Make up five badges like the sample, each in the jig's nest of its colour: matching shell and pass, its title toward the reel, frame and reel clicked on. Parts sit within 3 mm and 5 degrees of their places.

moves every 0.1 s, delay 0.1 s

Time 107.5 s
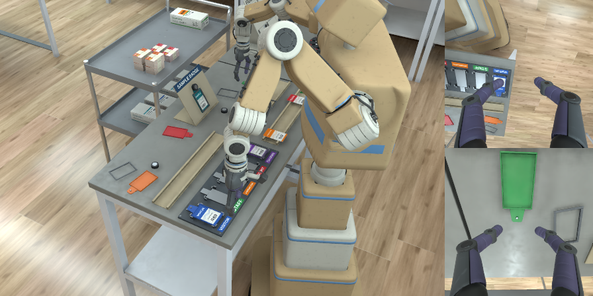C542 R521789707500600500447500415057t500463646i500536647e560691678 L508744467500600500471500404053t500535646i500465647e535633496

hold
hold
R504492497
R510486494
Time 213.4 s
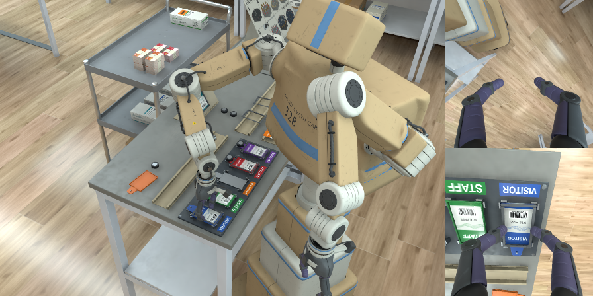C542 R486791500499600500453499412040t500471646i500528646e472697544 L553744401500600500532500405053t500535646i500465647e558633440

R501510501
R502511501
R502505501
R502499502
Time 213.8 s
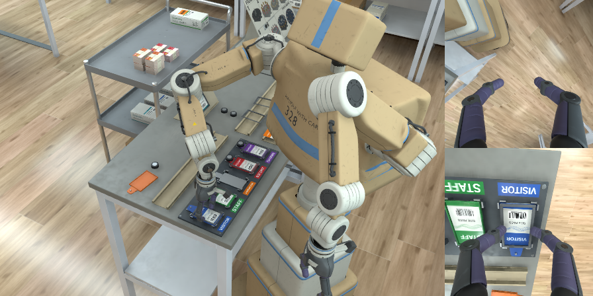C542 R486792499499600500453499412041t500470645i500527645e472698544 L553744401500600500532500405053t500535646i500465647e558633440

R502496502
R502494501
hold
hold
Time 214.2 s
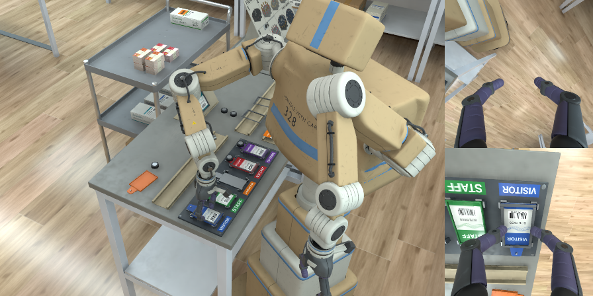C542 R486791499499600500453499412040t500472645i500528646e472697544 L553744401500600500532500405053t500535646i500465647e558633440

R501498501
hold
hold
Rt500508499i500490498
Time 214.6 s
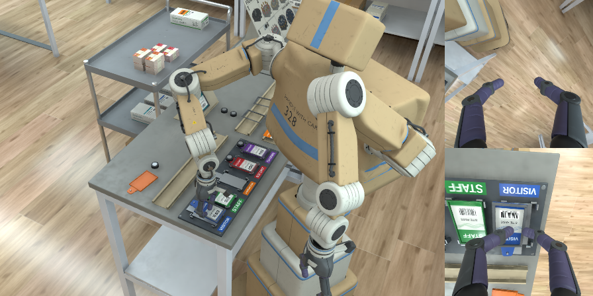C542 R486791500499600500453499412008t500485642i500510640e472697544 L553744401500600500532500405053t500535646i500465647e558633440

Rt500490505i500515507
Rt500489505
hold
Rt500498501i500505502
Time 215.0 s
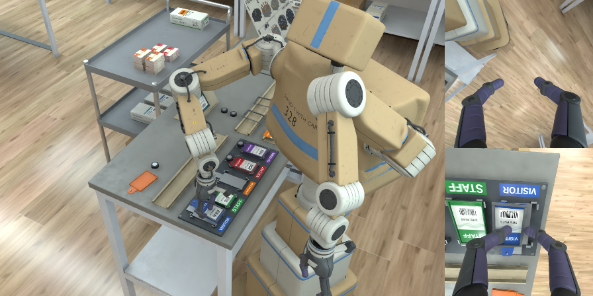C542 R486791500499600500453499412024t500478646i500519646e472697544 L553744401500600500532500405053t500535646i500465647e558633440

R502495503502501499500t500488500i500513500
R504489506505503497500t500486500i500514500
R505486507507504496500e502488489
R504487508508504496500e502484489
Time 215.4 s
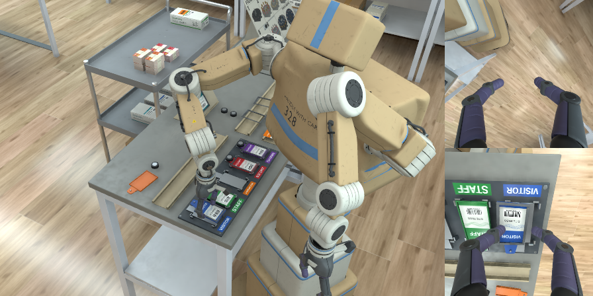C542 R487788501502600505450506413052t500465646i500534646e472694543 L553744401500600500532500405053t500535646i500465647e558633440

R503490506506503497500
hold
hold
hold
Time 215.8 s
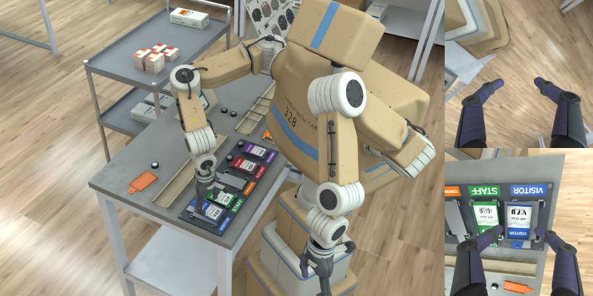C542 R488785503505599511448512415055t500463646i500535646e472691541 L553744401500600500532500405053t500535646i500465647e558633441

hold
hold
R501498501
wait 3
R501505502
R502510503499501500500
R502512503
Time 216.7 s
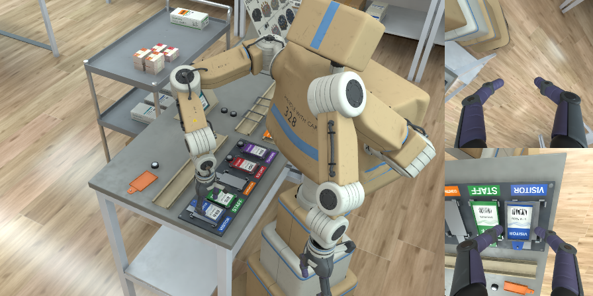C542 R488787503505599511448512415055t500463646i500535646e472692541 L553744401500600500532500405053t500535646i500465647e558633441

R501510502499500501500
R501506502
hold
hold
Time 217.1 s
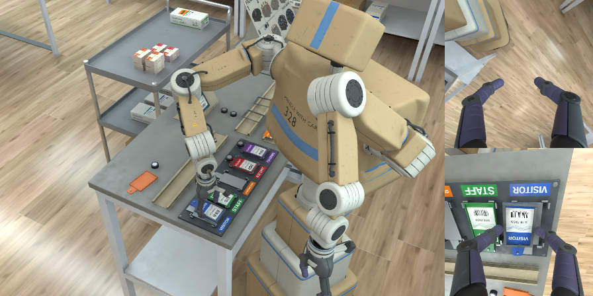C542 R488791504505599510448511415055t500463646i500535646e472695541 L553744401500600500532500405053t500535646i500465647e558633441

hold
Rt500512500i500488500
hold
Rt500505500i500496500
Rt500505498i500492498
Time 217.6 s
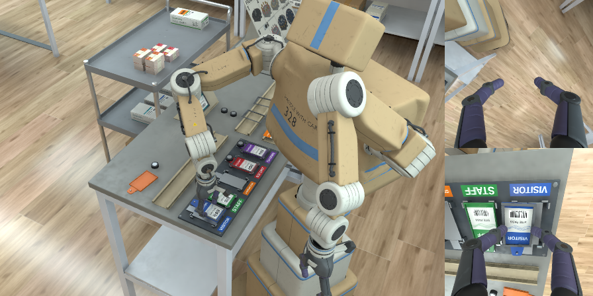C542 R488790504505599510448510415040t500472647i500529647e472695541 L553744401500600500532500405053t500535646i500465647e558633441

Rt500511497i500483495
Rt500515495i500477492
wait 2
R501495501
R501490501
R501486500e499486498
R501485501e499483497
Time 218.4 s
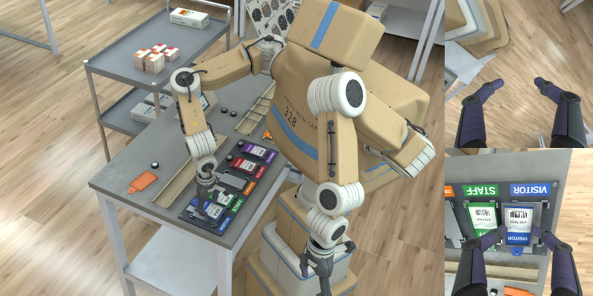C542 R488789504505599509448510415040t500472646i500529647e472694542 L553744401500600500532500405053t500535646i500465647e558633441

R501489501e500487497
hold
hold
hold
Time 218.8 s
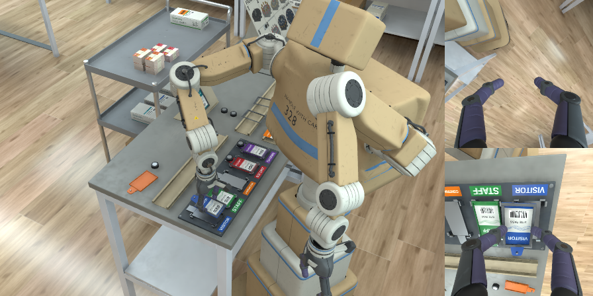C542 R488785504504599509448510415040t500472646i500529647e472689541 L553744401500600500532500405053t500535646i500465647e558632440

R500499500499500500500
R497504498495499500500
R493509496492497499500
R492511495491496499500
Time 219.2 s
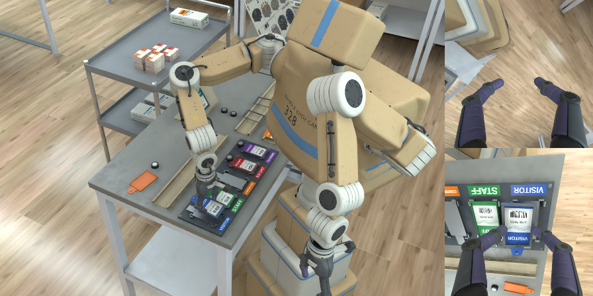C542 R487787503505600505449507414040t500472646i500529647e471690544 L553744401500600500532500405053t500535646i500465647e558633440

R492509495491497500500
R496505498494498500500
hold
hold
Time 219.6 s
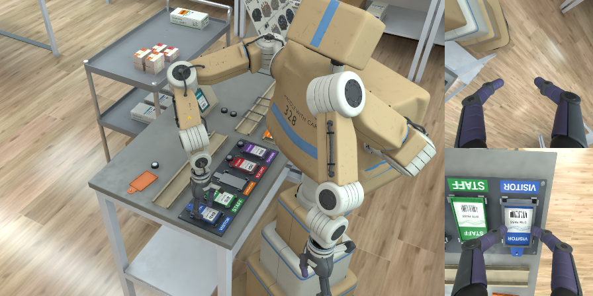C542 R484790501506600496452499412040t500471646i500529647e470692548 L553744401500600500532500405053t500535646i500465647e558633440

hold
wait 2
R502499500
hold
hold
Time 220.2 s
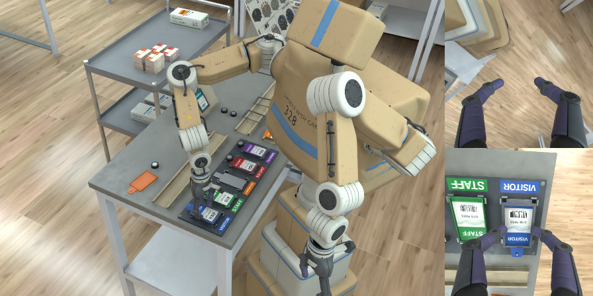C542 R485790501506600496452499412040t500471646i500529647e469693548 L553744401500600500532500405053t500535646i500465647e558633440

hold
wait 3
R500499501499500498500
R500499501497500496500
R499499502497500495500
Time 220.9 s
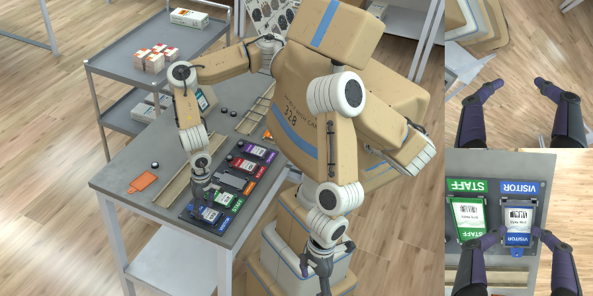C542 R485790500507600495452499412040t500471646i500529647e469693549 L553744401500600500532500405053t500535646i500465647e558633440

R499499502497500495500
R500502502
R500504501499500499500
R501503501
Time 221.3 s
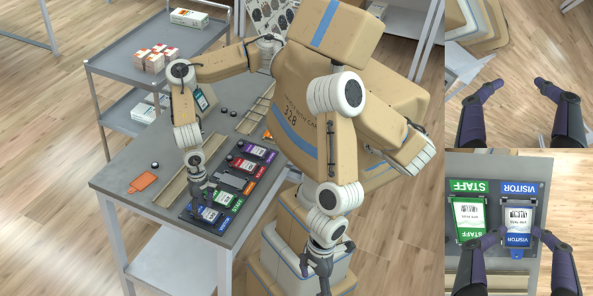C542 R484791501513599492452499412040t500471646i500529647e468693552 L553744401500600500532500405053t500535646i500465647e558633440

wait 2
R501502501t500515496i500478493
R501503501t500510497i500484495
Rt500500499i500497499
Rt500493500i500507500
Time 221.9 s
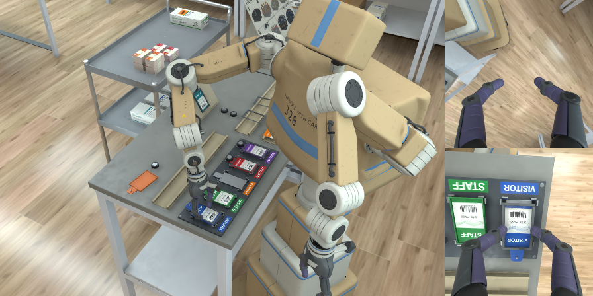C542 R484791501513599492452499412041t500471646i500528646e468694552 L553744401500600500532500405053t500535646i500465647e558633440

R501502501t500492501i500509501
Rt500492501i500510501
R501499502t500492502
R502496502t500493501i500501500
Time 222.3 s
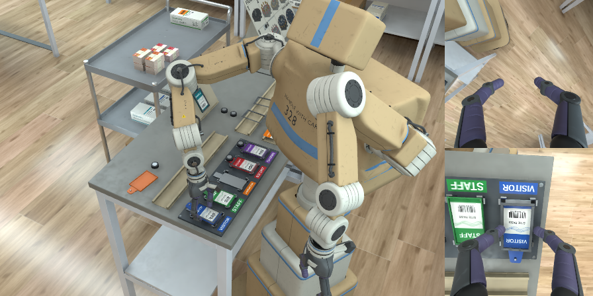C542 R484792500513599492452499412052t500467645i500535647e468694552 L553744401500600500532500405053t500535646i500465647e558633440

R501491501t500494501
R501486501t500499500
R501484500t500502500
R502487500t500503500
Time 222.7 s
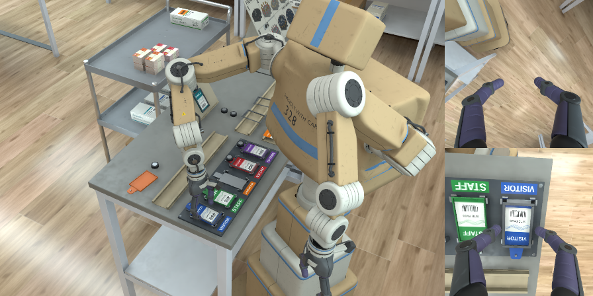C542 R484789501513599491452499412060t500460647i500536647e468692553 L553744401500600500532500405053t500535646i500465647e558633440

R501492500t500503500
R501496501
hold
hold
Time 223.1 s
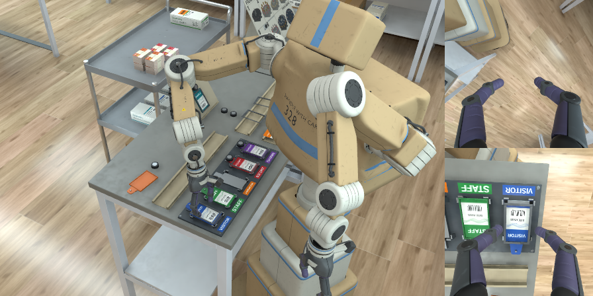C542 R484785501513599492452499412056t500463647i500536647e468691553 L553744401500600500532500405053t500535646i500465647e558633440

R495497508500502500500t500506500i500495500
R488496518500505501500
R479495530501509502500t500506500i500495500e494492527
R472494539502512502500t500502499e494490533
